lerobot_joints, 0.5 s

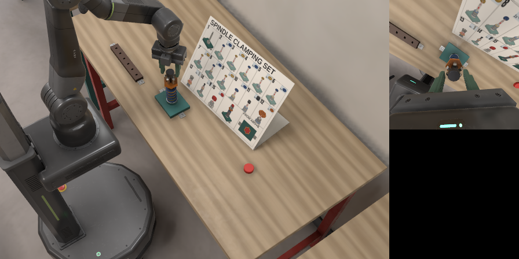R joints -1 20 103 0 58 142, 434 -56 1039, -1 0 -100, 64 -77 -1, 44. Torso joints 499. Base. Camera -72 -977 2249, 30 46 -83, 83 -55 0
{"j1.pos": -1.3, "j2.pos": 20.0, "j3.pos": 103.0, "j4.pos": 0.1, "j5.pos": 57.7, "j6.pos": 141.8, "grip.pos": 40, "t1.pos": 499.2, "forward.pos": 0.0, "left.pos": 0.0, "turn_left.pos": 0.0}

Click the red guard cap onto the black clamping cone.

{"j1.pos": 3.6, "j2.pos": 18.8, "j3.pos": 99.7, "j4.pos": -0.3, "j5.pos": 61.9, "j6.pos": 135.1, "grip.pos": 40, "t1.pos": 499.1, "forward.pos": 0.0, "left.pos": 0.1, "turn_left.pos": 0.0}
